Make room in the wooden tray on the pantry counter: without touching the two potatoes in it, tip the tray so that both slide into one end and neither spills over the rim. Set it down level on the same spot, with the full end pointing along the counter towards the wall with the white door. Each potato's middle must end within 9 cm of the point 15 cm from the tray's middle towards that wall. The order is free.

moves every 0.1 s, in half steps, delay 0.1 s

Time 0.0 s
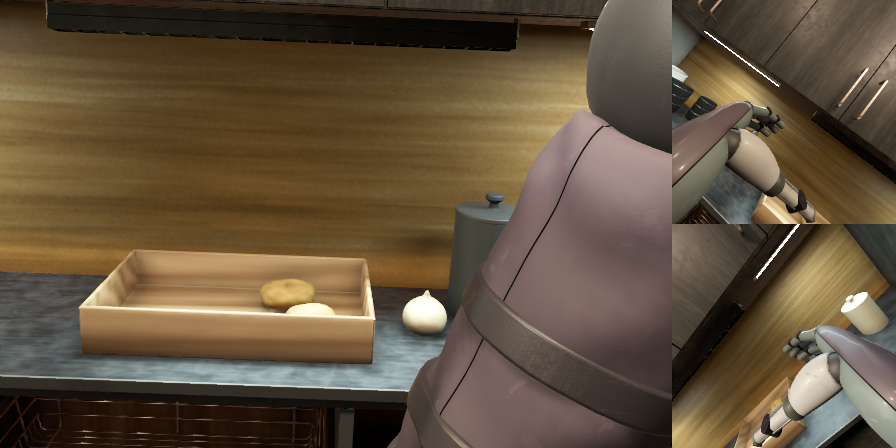C516 R556539417415505553553495585114t515476637i521609641m504609641r487610636l472611618e534499309 L401529391564503577571534439114t515524637i521391641m504391641r487390636l472389618e350554252

hold
E510500
E535500
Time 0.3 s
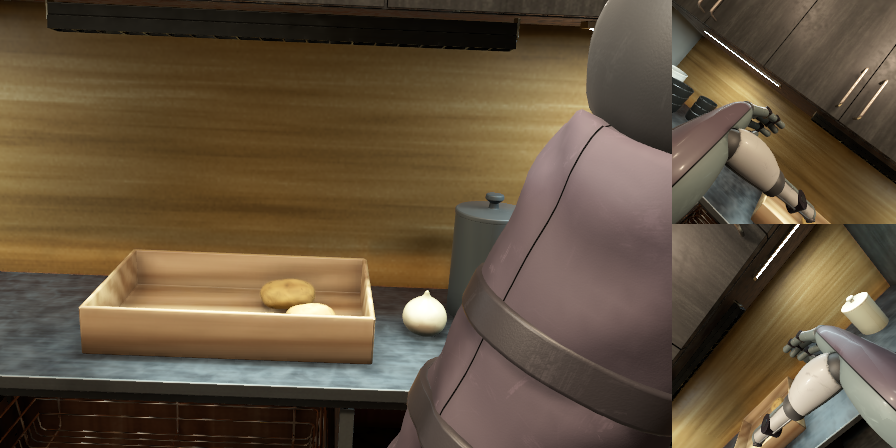C516 R556539417415505553553495585114t515476637i521609641m504609641r487610636l472611618e534499309 L401529391564503577571534439114t515524637i521391641m504391641r487390636l472389618e350554252

E568500
E597500
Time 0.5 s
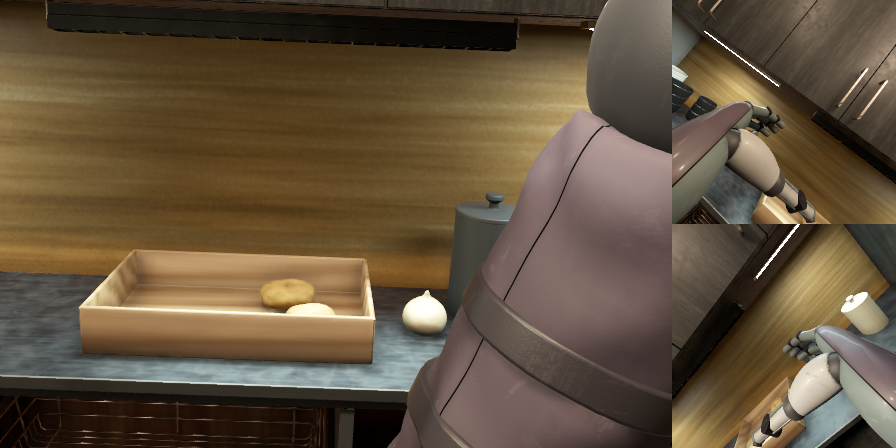C516 R556539417415505553553495585114t515476637i521609641m504609641r487610636l472611618e534499309 L401529391564503577571534439114t515524637i521391641m504391641r487390636l472389618e350554252

E614500
E612500
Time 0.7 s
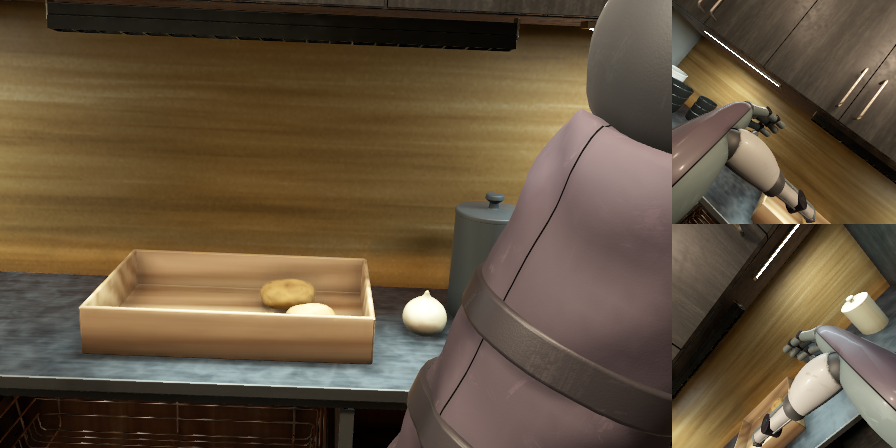C516 R556539417415505553553495585114t515476637i521609641m504609641r487610636l472611618e534499309 L401529391564503577571534439114t515524637i521391641m504391641r487390636l472389618e350554252

E593500
E559500
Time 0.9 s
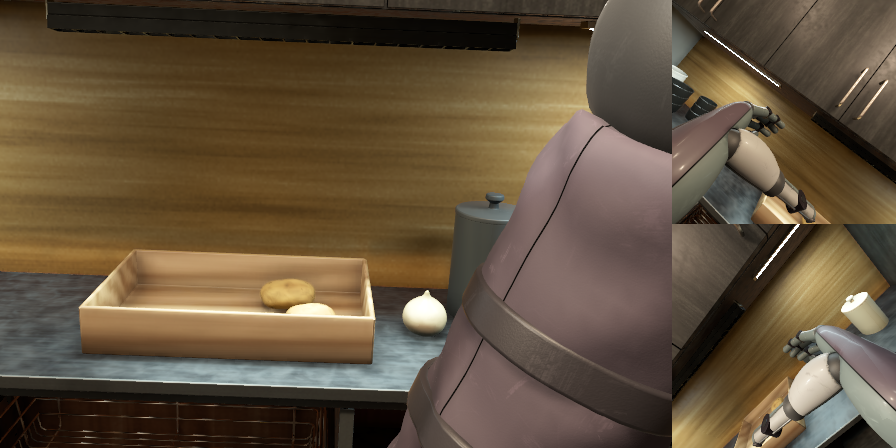C516 R556539417415505553553495585114t515476637i521609641m504609641r487610636l472611618e534499309 L401529391564503577571534439114t515524637i521391641m504391641r487390636l472389618e350554252

hold
hold
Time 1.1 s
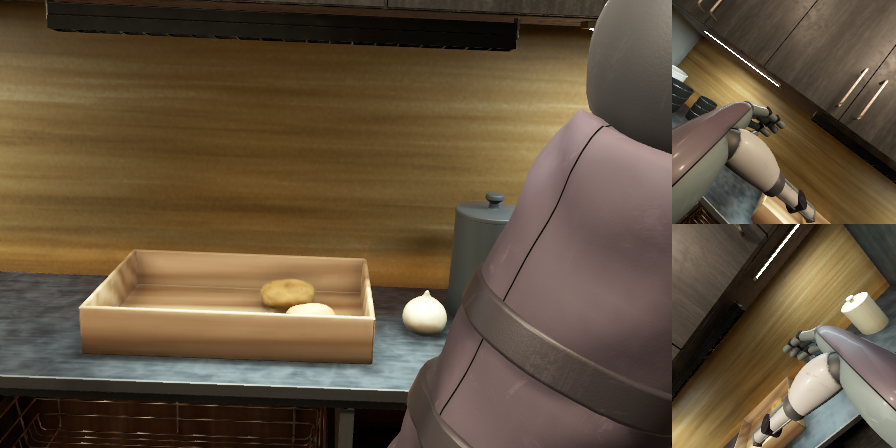C516 R556539417415505553553495585114t515476637i521609641m504609641r487610636l472611618e534499309 L401529391564503577571534439114t515524637i521391641m504391641r487390636l472389618e350554252

hold
hold
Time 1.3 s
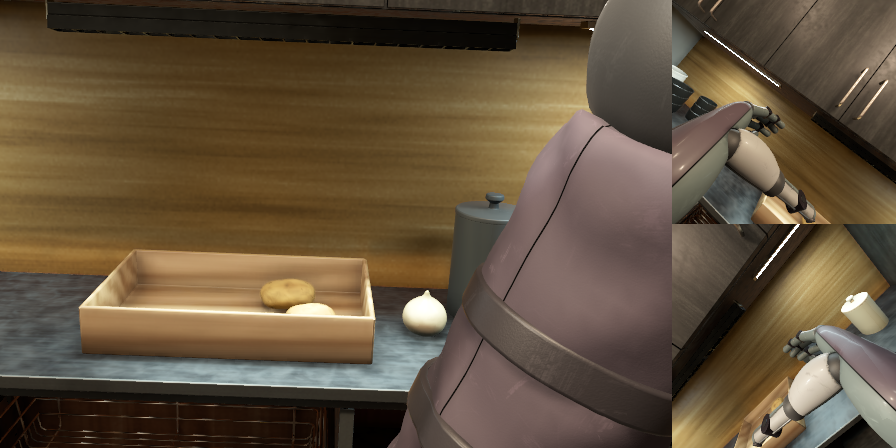C516 R556539417415505553553495585114t515476637i521609641m504609641r487610636l472611618e534499309 L401529391564503577571534439114t515524637i521391641m504391641r487390636l472389618e350554252

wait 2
R496502505496502498500t500504502i500495500m500495500r500495500l500496502
R489504510494506495500t500511502i500488500m500488500r500488500l501490502
R479508521486510491500i500488500m500488500r500488500
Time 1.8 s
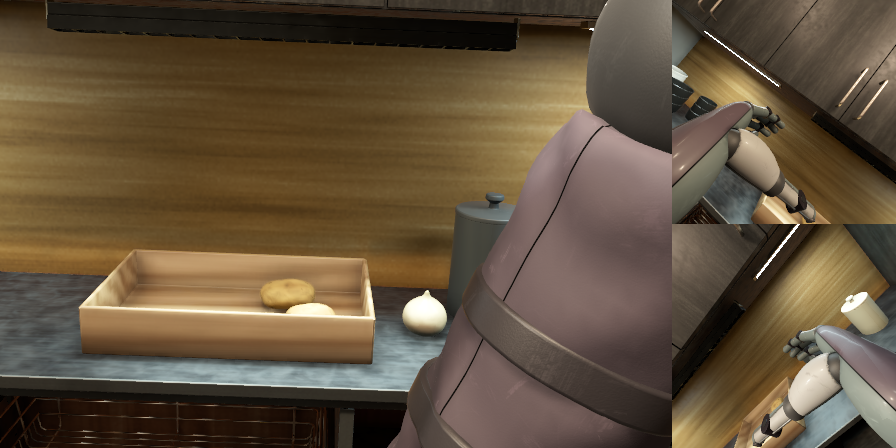C516 R556539417416506554553495584114t515478638i521606641m504607641r487607636l472608620e533499309 L401529391564503577571534439114t515524637i521391641m504391641r487390636l472389618e350554252

R468512531480514486500t500514501i500488500m500488500r500488500l500487500
R459514540475518484500t500513500i500488500m500488500r500488500l500488500
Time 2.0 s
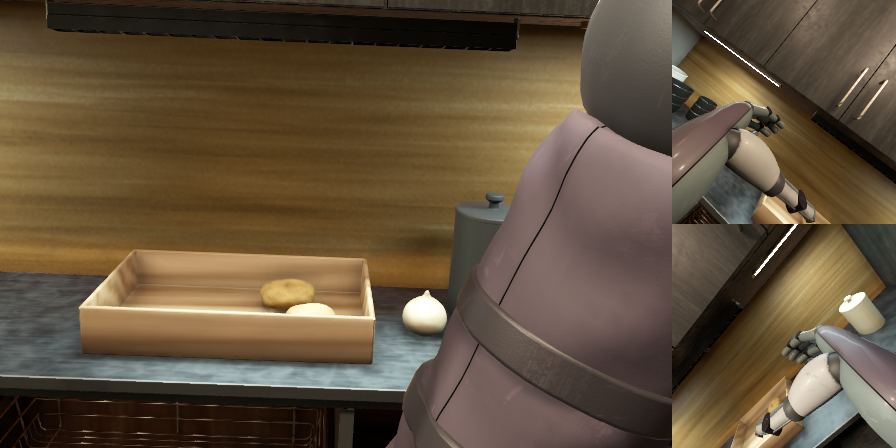C516 R555540419417509555555497583098t515485640i521598641m504599641r487599636l473601621e532499308 L401529391564503577571534439114t515524637i521391641m504391641r487390636l472389618e350554252

R453518549473520483500t500512500i500488500m500488500r500488500l500488500
R449524553471522482500t500509500i500488500m500488500r500488500l500488500
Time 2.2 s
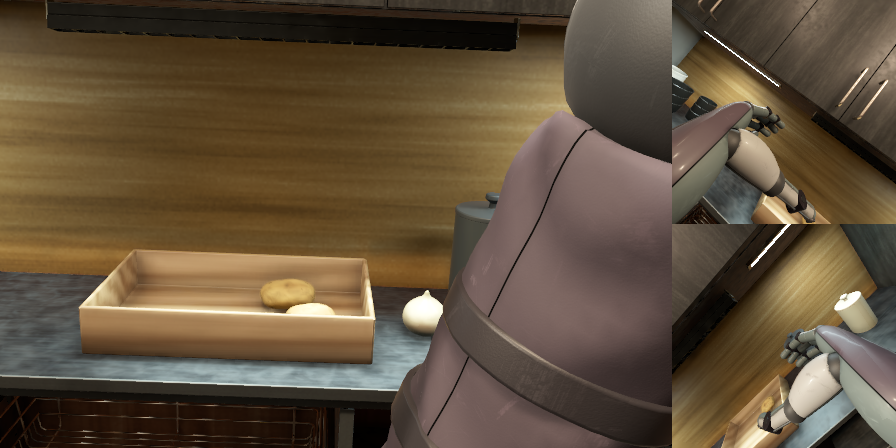C516 R552541422420516558559500581083t515494640i521591641m504592641r488592636l473593621e530499306 L401529391564503577571534439114t515524637i521391641m504391641r487390636l472389618e350554252

R447526557472522480500t500512500i500488500m500488500r500488500l500488500
R447528557470522479500t500511500i500488500m500488500r500488500l500488500
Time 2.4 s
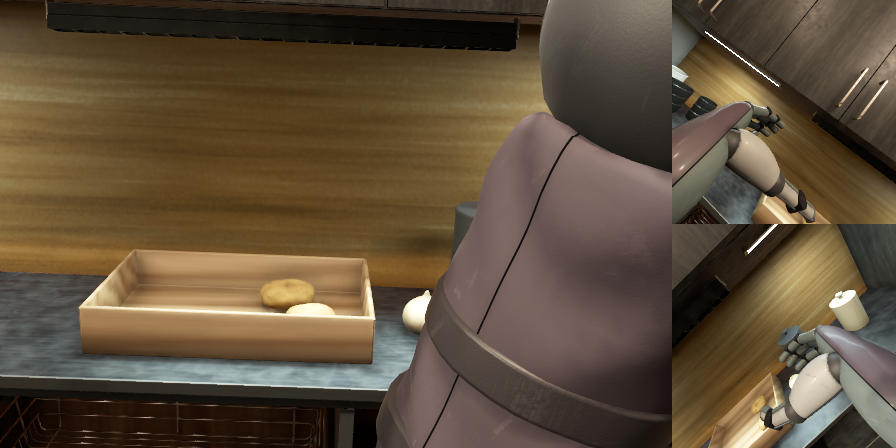C516 R547545428426527561565505576066t515501640i521582641m504582641r488583636l473584621e526498303 L401529391564503577571534439114t515524637i521391641m504391641r487390636l472389618e350554252

R447528557472522480500t500508500i500488500m500488500r500488500l500488500
R450526554474522481500t500505500i500495500m500494500r500495500l500495500
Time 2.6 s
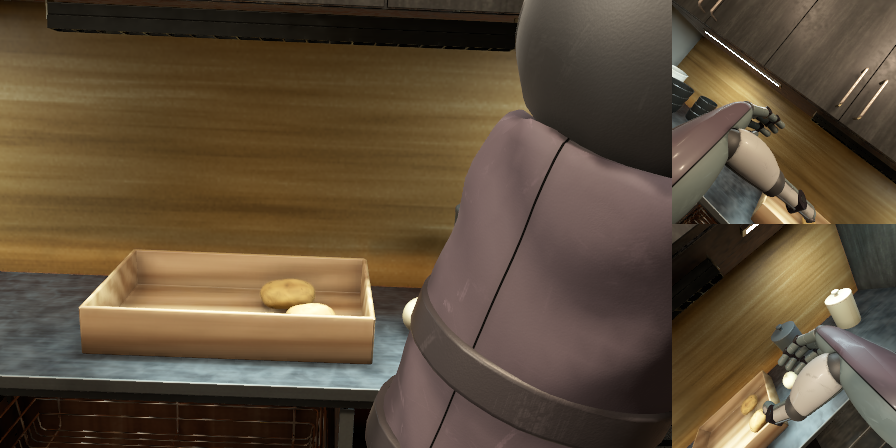C516 R544547431430534563568507573053t515508640i521576641m504576641r488577636l473578621e525498303 L401529391564503577571534439114t515524637i521391641m504391641r487390636l472389618e350554252

R451524552475522482500t500504500i500495500m500495500r500495500l500495500
R455524550477520483500t500506500i500497500m500496500r500497500l500498500e427488543
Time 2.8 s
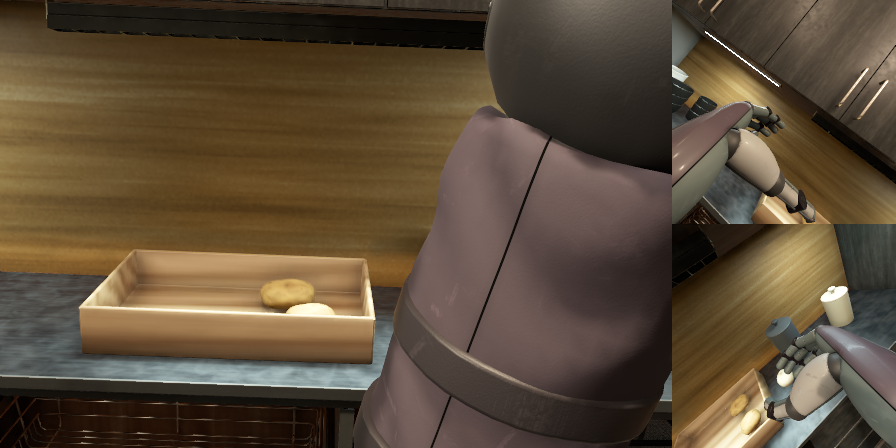C516 R539551437438545564574509566043t515512640i521570641m504570641r488571636l473572621e520496306 L401529391564503577571534439114t515524637i521391641m504391641r487390636l472389618e350554252

R455524550477520483500t500499499i500496499m500498499e413488554
R455528550476518485500t499500500i500499500m500499500e397494565
